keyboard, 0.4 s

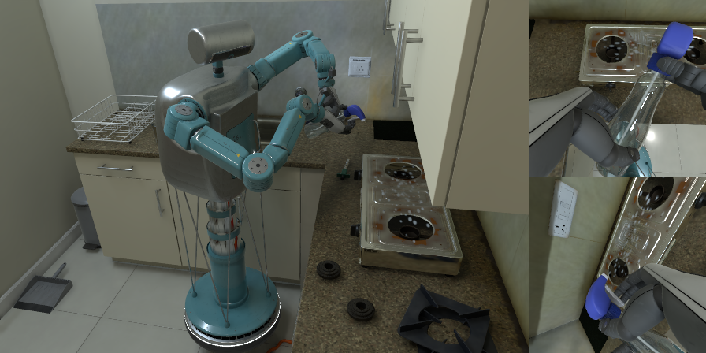R 273 556 1389, 62 0 78, 45 81 -37, 39, tips 17 20 124, 20 75 125, 4 74 124. L 199 613 1460, -48 70 -53, -74 -65 -19, 52, tips 17 -12 124, 21 -80 125, 5 -80 126. Base. Camera 1762, -2 50 87, 100 4 0

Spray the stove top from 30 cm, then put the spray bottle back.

R> a5 s52 e3 x1 thumb 1 -31 10 index 0 26 7 middle -1 10 2 L> r1 s48 e4 x15
